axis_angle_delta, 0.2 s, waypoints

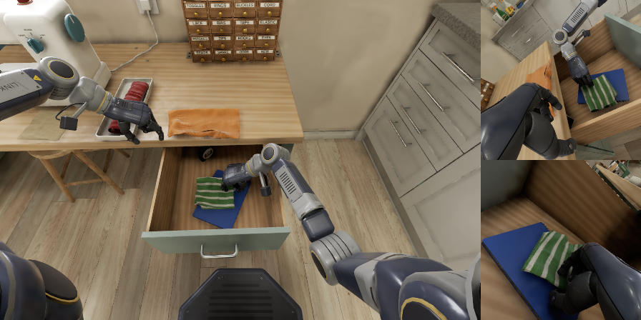R 464 30 35, 0 11 -99, 1 99 11, 16, tips 15 25 124, 15 69 125, 7 43 74, -10 40 66, -22 39 60. L 510 270 269, 1 -5 -100, -16 99 -5, 35, tips 15 -12 124, 15 -82 125, 7 -44 74, -10 -40 66, -21 -39 59. Base. Head 0 55. Camera 105 1 744, 57 0 -82, 0 -100 0

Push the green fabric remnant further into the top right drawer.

right position: 0.2 0.1 -0.3; rotation: 0.02 -0.86 -0.52 0.1; gripper: 1.7; thumb: 0.0 0.0 0.0; index: 0.0 0.0 0.0; middle: 0.0 0.0 0.0; ring: 0.0 0.0 -0.1; little: 0.1 0.0 -0.1
left gripper: 3.5; thumb: 0.0 0.0 0.0; index: 0.0 0.0 0.0; middle: 0.0 0.0 -0.1; ring: 0.0 0.0 0.0; little: -0.1 0.0 -0.1
